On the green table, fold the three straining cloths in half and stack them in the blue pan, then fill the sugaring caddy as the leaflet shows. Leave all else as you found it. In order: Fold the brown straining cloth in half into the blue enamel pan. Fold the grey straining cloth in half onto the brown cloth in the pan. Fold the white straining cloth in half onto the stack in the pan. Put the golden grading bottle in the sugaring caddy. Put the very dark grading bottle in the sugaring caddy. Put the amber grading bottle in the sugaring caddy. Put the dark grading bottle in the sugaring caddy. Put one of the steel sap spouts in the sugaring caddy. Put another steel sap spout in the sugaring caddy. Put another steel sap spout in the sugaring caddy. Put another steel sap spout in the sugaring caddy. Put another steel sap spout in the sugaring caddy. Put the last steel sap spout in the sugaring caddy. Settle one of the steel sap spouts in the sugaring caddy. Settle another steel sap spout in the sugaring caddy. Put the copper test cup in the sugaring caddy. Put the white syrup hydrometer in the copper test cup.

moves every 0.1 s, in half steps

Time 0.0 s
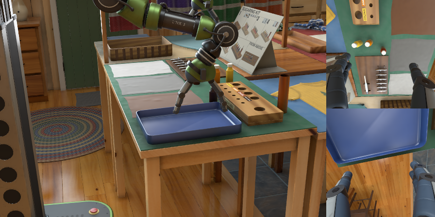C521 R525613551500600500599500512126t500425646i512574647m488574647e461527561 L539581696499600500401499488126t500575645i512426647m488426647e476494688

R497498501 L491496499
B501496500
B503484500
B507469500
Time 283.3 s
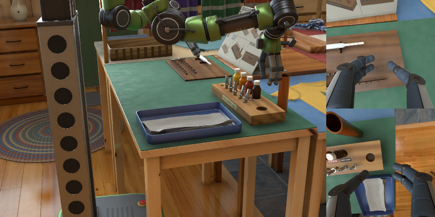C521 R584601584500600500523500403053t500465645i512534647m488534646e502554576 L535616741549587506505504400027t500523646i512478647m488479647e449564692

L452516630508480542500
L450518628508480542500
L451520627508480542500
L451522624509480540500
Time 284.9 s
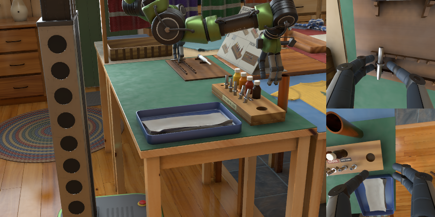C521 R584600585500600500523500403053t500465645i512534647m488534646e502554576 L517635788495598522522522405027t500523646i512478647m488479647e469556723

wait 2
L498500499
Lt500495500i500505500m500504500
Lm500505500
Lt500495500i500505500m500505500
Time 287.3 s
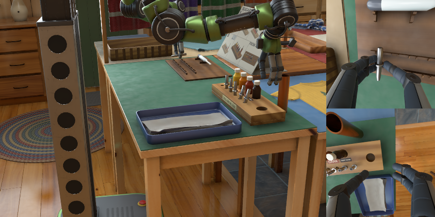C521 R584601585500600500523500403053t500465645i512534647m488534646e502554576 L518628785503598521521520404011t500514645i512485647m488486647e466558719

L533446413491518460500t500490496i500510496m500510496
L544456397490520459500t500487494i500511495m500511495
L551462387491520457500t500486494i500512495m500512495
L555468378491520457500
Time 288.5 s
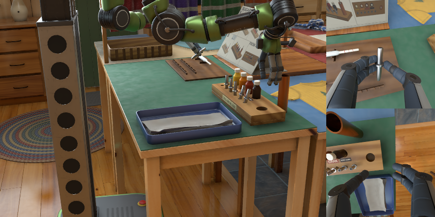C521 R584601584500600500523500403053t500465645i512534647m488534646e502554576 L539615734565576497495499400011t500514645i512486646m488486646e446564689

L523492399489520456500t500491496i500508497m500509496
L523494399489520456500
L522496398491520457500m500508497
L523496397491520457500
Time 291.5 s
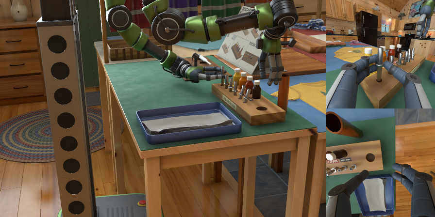C521 R584601584500600500523500403053t500465645i512534647m488534646e502554576 L556622664589497455455504411011t500515645i512486646m488487646e452564691

L497516501
L498514499
L500514500
L500514500
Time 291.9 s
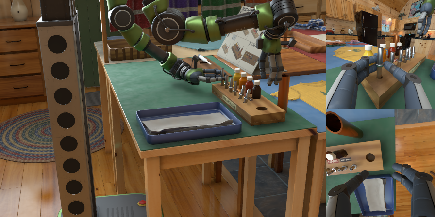C521 R584601584500600500523500403053t500465645i512534647m488534646e502554576 L556624664589497455455504411011t500515645i512486646m488487646e454564692

L497516501
L497514501
L497510501
L499508502
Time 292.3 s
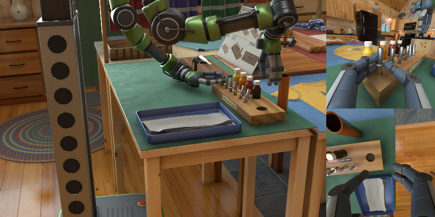C521 R584601584500600500523500403053t500465645i512534647m488534646e502554576 L556627664589498455455504411011t500515645i512486646m488487646e457563692

L497506501
L497506501
L498504499
L498504499
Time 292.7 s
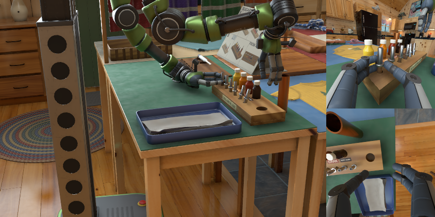C521 R584601584500600500523500403053t500465645i512534647m488534646e502554576 L556628664589497455455504411011t500515645i512486646m488487646e458563693

hold
Lt500488495i500509496m500509496
L497498501t500486494i500511495m500511495
Lt500485494m500512495
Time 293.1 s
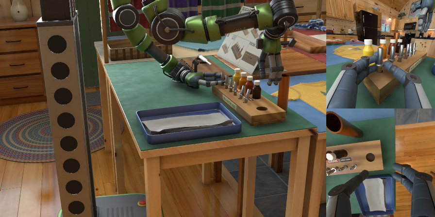C521 R584601584500600500523500403053t500465645i512534647m488534646e502554576 L556628664589497455455504411011t500514645i512486646m488487646e459563693

Li500511496
Lt500486494
hold
hold
hold
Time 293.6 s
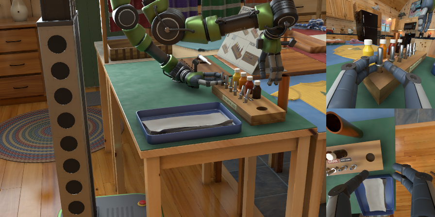C521 R584601584500600500523500403053t500465645i512534647m488534646e502554576 L556628664589498455455504411011t500514645i512486646m488487646e458563693

L499500502t500488495i500510496m500510496
Lt500495499i500504499m500504499
Lt500501500i500499500m500499500
Lt500502500i500498500m500498500
Li500498500m500498500
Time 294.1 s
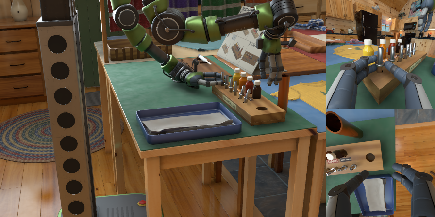C521 R584601584500600500523500403053t500465645i512534647m488534646e502554576 L556628664589498455455504411015t500517645i512484646m488486646e459563693

hold
hold
hold
R495500507500504500500 L497498501t500502500i500498500m500496500
R494500513500506500500i500499500 L497496501t500503500i500497500m500495500
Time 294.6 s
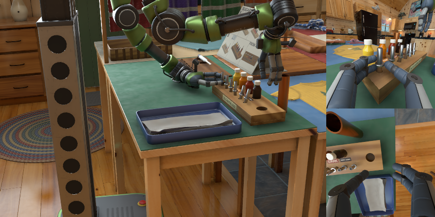C521 R584601584500600500522500403053t500465645i512534647m488534646e502554576 L556628664589498455455504411016t500517645i512483646m488485646e459563693

R490502522500512500500t500504500i500497500m500497500 Lt500506500i500495500m500491500
R488502528500514500500t500503500 L494496501t500504500
R486504531500518500500t500504500i500497500 L489496505t500504500i500496500
R487506533500518500500t500501500m500498500 L480492508m500499500
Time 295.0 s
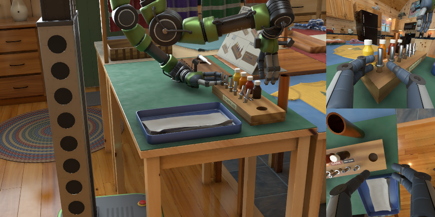C521 R583601588500600500516500401047t500468645i512532647m488532646e500556578 L556628664589498455455504411028t500522645i512478646m488476646e458563693

R486506534500518500500t500503500i500497500m500498500 L467482516
R486506534500518500500t500501500m500497500 L459470528503500499500
R484506533500520500500t500504500i500497500 L465460558512504504500
R486506534501520498500t500502500m500497500 L476456591526506508500
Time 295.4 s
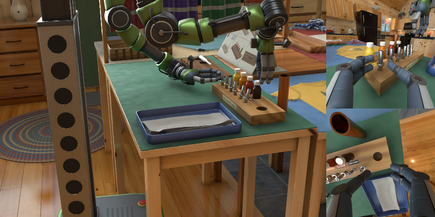C521 R581602593499600500506500400043t500470645i512529647m488530646e496557579 L551624668589499455455505411030t500524645i512477647m488476646e449564691

R486508534501520498500t500504500i500497500 L490460617535508512500
R486510534501520498500t500501500i500498500m500498500 L497472627540508516500
R487508533500518500500t500503500i500497500m500498500 L501484625542506517500
R487508533500518500500t500501500i500499500m500498500 L504492617545506516500
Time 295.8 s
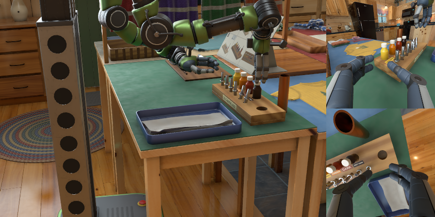C521 R579603598500600500496500400038t500473645i512527647m488528646e492559581 L550620683587511452451517415030t500524645i512477647m488476646e447564690

R487508533500518500500t500503500i500497500m500498500 L505496608545506516500
R487508533500518500500t500500501i500499500 L507496602545506516500
R483508535500516500500t500503500i500497500m500498500 L509498596545506516500
R483508535500514500500t500500501i500499500m500501500 L510498592546506517500
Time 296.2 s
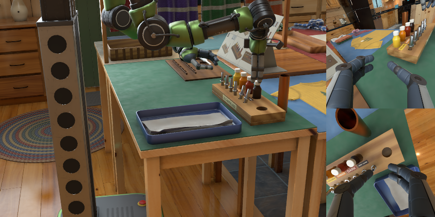C521 R578605603500600500487500401034t500474646i512525647m488526646e489560582 L551620700584530454446532422030t500524645i512477647m488476646e450564692

R484508537500514500500t500500499m500499500 L511498590546506517500
R486508539500512500500t500500499m500501500 L507498588546506517500
R484510537500512500500t500500499m500498500 L506498587544506518500
R484510537501512498500t500501500i500499500 L504498586542506520500
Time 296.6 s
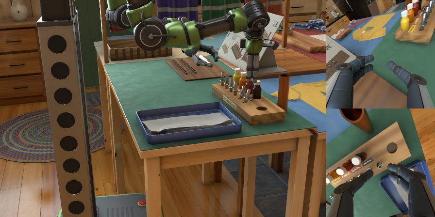C521 R575607609499600499479499402032t500475645i512524647m488525646e487560583 L552620716578549461439546435030t500524645i512477647m488476646e454564696

R484510537501514498500t500502500i500497500 L503498584541506521500
R484510537501514498500i500499500m500498500 L502498582542506524500
R486510534500514500500t500502500i500497500m500498500 L503498580541504526500
R486512531500512500500i500499500 L503500577540504527500
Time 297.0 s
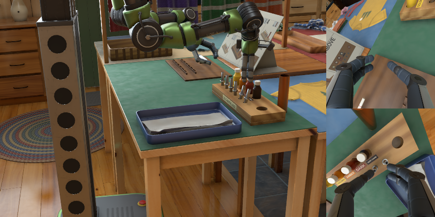C521 R573608615500600500472500404028t500477645i512522646m488523646e483561584 L553621729570565471431551448030t500524645i512477647m488476646e459563700

R488512528500512500500t500502500i500497500m500498500 L503498577541504526500
R490514525500512500500t500500501i500499500 L501500576541504526500
R491516520500512500500t500502500i500497500m500498500 L498500577541504526500
R493518514501510498500t500500501i500501500 L497500578540504527500
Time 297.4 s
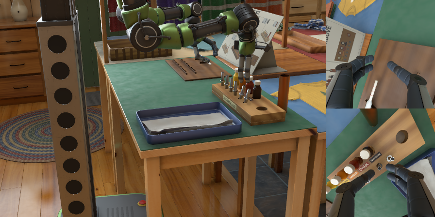C521 R572611620499600499466499406025t500478645i512520646m488521646e482562585 L553621741560579485423551460030t500524645i512477647m488476646e465561704

R495524511i500501500 L494502579538506529500
R494530508i500501500 L493504580537506531500
R497532505500502500500 L490508578533506530500
R496530502 L489510572526506530500
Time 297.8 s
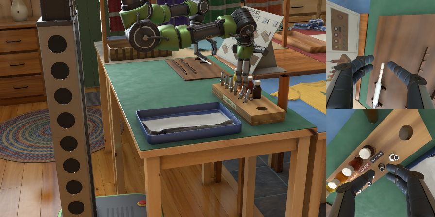C521 R571615621500600500463500407025t500478646i512520646m488520646e481562585 L552622754547588500415545472030t500524645i512477647m488476646e471559708

R498524499 L490508561519504525500
R498518499 L491508548515502520500
L494508530
L496510517
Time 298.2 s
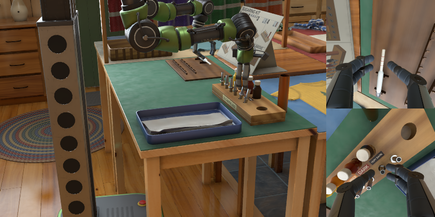C521 R571618621500600500463499407025t500478646i512520646m488520646e481562585 L551624763536593507410537478030t500524645i512477647m488476646e477557712

hold
L497504501
hold
hold
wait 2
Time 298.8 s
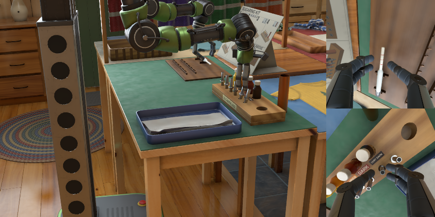C521 R571618621500600500463500407025t500478646i512520646m488520646e481562585 L551625764535593508409536478030t500524645i512477647m488476646e478556712

L499498497
L498498496
hold
hold
L499498497
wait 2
Rt500506499i500495500m500496500
L498498499
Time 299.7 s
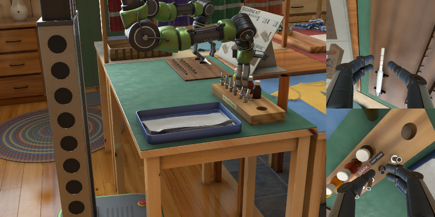C521 R571618621500600500463500407020t500481646i512518647m488518646e481562585 L551625763535593508409536478030t500524645i512477647m488476646e477556712

Rt500506499i500495500
Rt500505500i500495500m500496500
Rt500504500i500495500
Rt500504500i500495500m500496500
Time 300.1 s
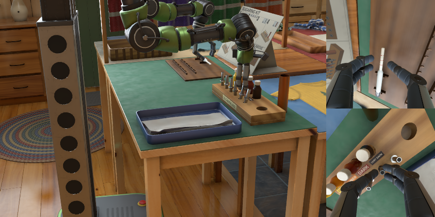C521 R571618621500600500463500407009t500487645i512512647m488514646e481562585 L551625763535593508409536478030t500524645i512477647m488476646e477556712

Rt500504500i500495500m500496500
Rt500504500i500495500m500496500
Rt500504500i500495500m500496500
Rt500499500i500495500m500496500
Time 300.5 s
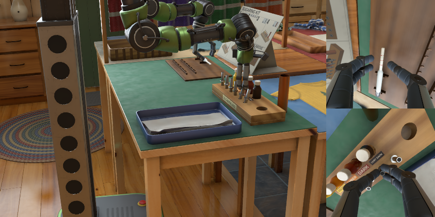C521 R571618621500600500463500407002t500490646i512508647m488511647e481562585 L551625763535593508409536478030t500524645i512477647m488476646e477556712

Rt500502499i500498499m500499499
Rt500503498m500499499
Rt500506498i500499499m500498499
hold
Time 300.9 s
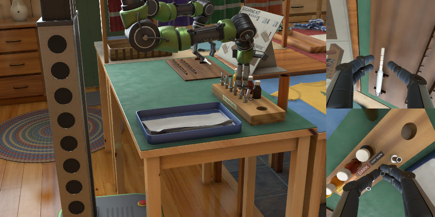C521 R571618621500600500463500407001t500491645i512507647m488511646e481562585 L551625763535593508409536478030t500524645i512477647m488476646e477556712

Rt500504499i500498499
Rt500503499i500497499
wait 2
R496498499
R494498501
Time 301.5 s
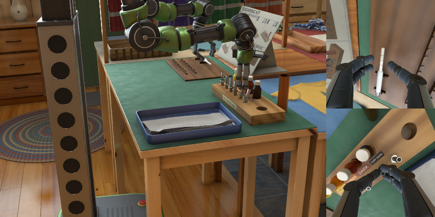C521 R571618621500600500463500407001t500491645i512507647m488511646e481562585 L551625763535593508409536478030t500524645i512477647m488476646e477556712

R491498503
R489498505
R488500506
R488500506
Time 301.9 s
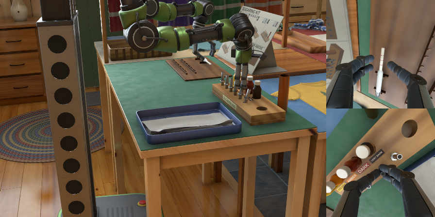C521 R570618622500600500463500407000t500491645i512506646m488511647e480562585 L551625763535593508409536478030t500524645i512477647m488476646e477556712

R489500505i500499500m500496499
R491498503
R492498502
hold
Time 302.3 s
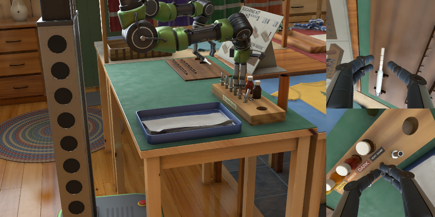C521 R569618623500600500463499407000t500491645i512506647m488511647e479562585 L551625763535593508409536478030t500524645i512477647m488476646e477556712

hold
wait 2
Rt500501500i500500499m500498499
Rt500499500i500500501m500499500
Rt500498500i500502500m500502500
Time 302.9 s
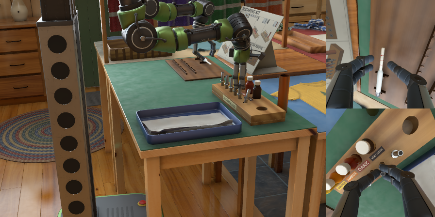C521 R569618623500600500463500407001t500490645i512506647m488511647e478562585 L551625763535593508409536478030t500524645i512477647m488476646e477556712

Rt500497500i500503500m500503500
Rt500496500i500505500m500504500
Rt500492500i500512500m500508500
Rt500492500i500514500m500509499
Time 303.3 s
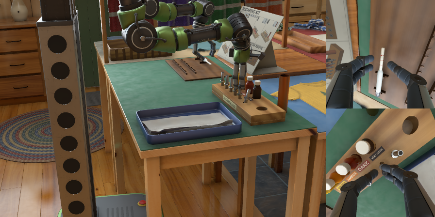C521 R569618623500600500463500407014t500484645i512513646m488518647e478562585 L551625763535593508409536478030t500524645i512477647m488476646e477556712

Ri500514500m500508499
Ri500510500m500506499
Ri500501500m500499500
Ri500497500m500496500
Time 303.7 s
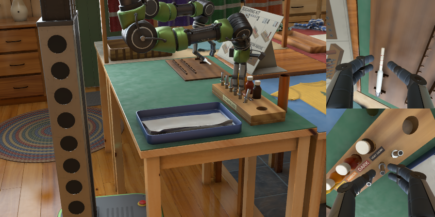C521 R569618623500600500463500407025t500480645i512523646m488523646e478562585 L551625763535593508409536478030t500524645i512477647m488476646e477556712

hold
hold
hold
hold
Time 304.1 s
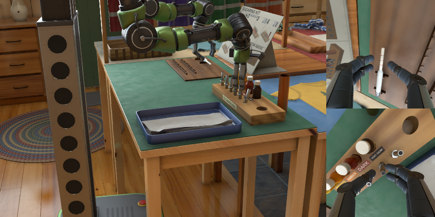C521 R569618623500600500463500407022t500480645i512520646m488519646e478562585 L551625763535593508409536478030t500524645i512477647m488476646e477556712

hold
hold
hold
hold
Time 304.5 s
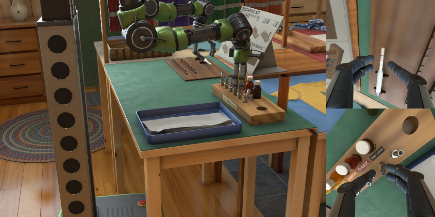C521 R569618623500600500463500407022t500480645i512520646m488519646e478562585 L551625763535593508409536478030t500524645i512477647m488476646e477556712

hold
hold
hold
hold
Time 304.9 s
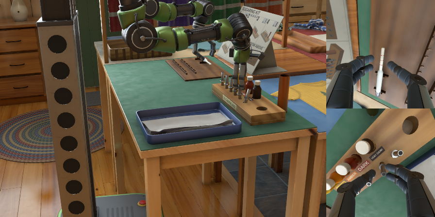C521 R569618623500600500463500407022t500480645i512520646m488519646e478562585 L551625763535593508409536478030t500524645i512477647m488476646e477556712

hold
R498490499t500499500
R498480499m500501500
R498470499
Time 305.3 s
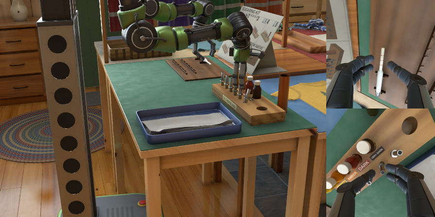C521 R569617623500600500463499407023t500480645i512520646m488520646e478562585 L551625763535593508409536478030t500524645i512477647m488476646e477556712

R498468496t500499500
R504474488
R507482476
R513488463
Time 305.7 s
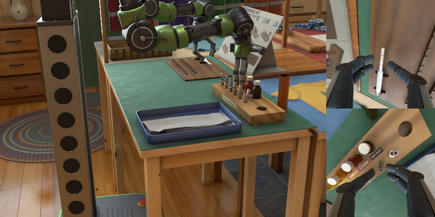C521 R569613621500600500463500407024t500479645i512520646m488520646e479562585 L551625763535593508409536478030t500524645i512477647m488476646e477556712

R517492454
R520496450
R520500453
R516506460
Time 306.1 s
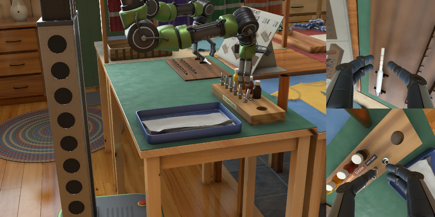C521 R572613614500600500463500407024t500479645i512520646m488520646e480562584 L551625763535593508409536478030t500524645i512477647m488476646e477556712

R512514469
R508520478
R505520486
R501520491
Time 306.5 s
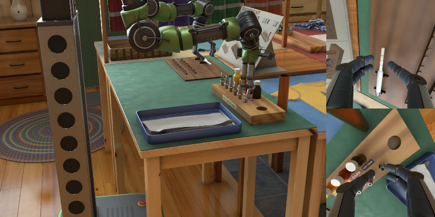C521 R574616611500600500463500407024t500479645i512520646m488520646e482562583 L551625763535593508409536478030t500524645i512477647m488476646e477556712

R499520494
R498516496
R499512497
hold
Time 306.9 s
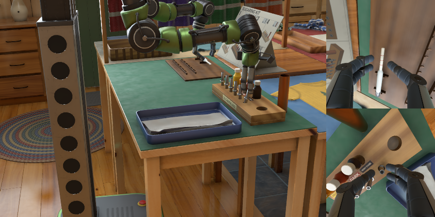C521 R574618611500600500463500407024t500479645i512520646m488520646e482562583 L551625763535593508409536478030t500524645i512477647m488476646e477556712

hold
R498500499
hold
hold
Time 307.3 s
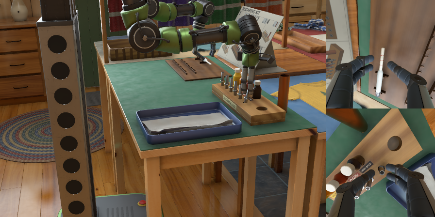C521 R574618611500600500463500407024t500479645i512520646m488520646e482562583 L551625763535593508409536478030t500524645i512477647m488476646e477556712

hold
hold
hold
hold
